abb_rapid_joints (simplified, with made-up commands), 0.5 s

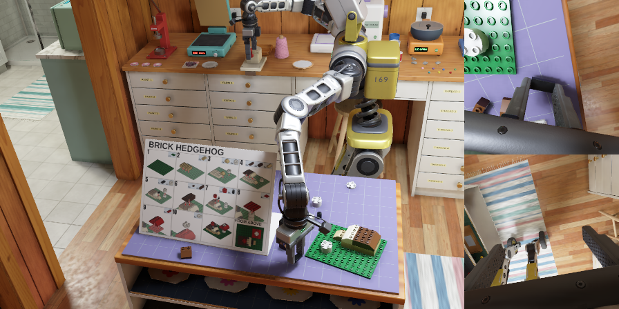R joints 108 50 -97 86 -79 97 -144, 488 -285 229, 0 0 -100, 0 -100 0, 110. L joints 97 58 113 51 69 71 46, 143 755 48, 0 0 -100, 49 87 0, 31. Torso joints 442. Base. Camera 3 1707 1019, 25 -80 -55, -97 -25 -8
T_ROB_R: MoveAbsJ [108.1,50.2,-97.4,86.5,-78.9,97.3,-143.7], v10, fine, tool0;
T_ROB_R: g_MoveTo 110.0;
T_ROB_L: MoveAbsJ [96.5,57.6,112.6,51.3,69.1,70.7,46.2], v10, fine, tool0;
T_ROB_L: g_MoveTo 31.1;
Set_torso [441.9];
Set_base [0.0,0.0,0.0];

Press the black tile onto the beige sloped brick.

T_ROB_L: MoveAbsJ [110.2,47.5,98.5,89.5,75.0,67.1,26.7], v400, fine, tool0;
T_ROB_L: g_MoveTo 0.0;
Set_base [-0.1,0.0,0.0];
